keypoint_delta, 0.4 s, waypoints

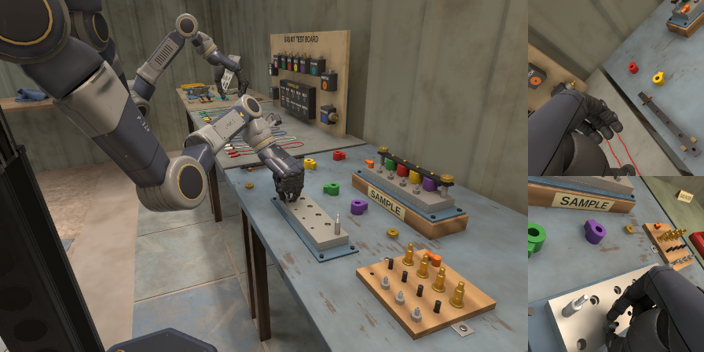R 44 379 713, 0 100 0, 82 0 -58, 4, tips 8 32 123, 18 58 126, 7 44 64, -10 41 57, -22 41 51. L -115 174 1055, 0 100 0, -99 0 -15, 39, tips 15 -20 124, 21 -75 125, 4 -74 125, -12 -75 122, -27 -77 109. Base. Camera 425, -2 41 91, 100 5 0

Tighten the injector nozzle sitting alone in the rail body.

R500501499489499504506500495t505496501i497512499m500500506r500498505l501498507 L500500500t500500500i500500500m500500500l500500500 B500500500
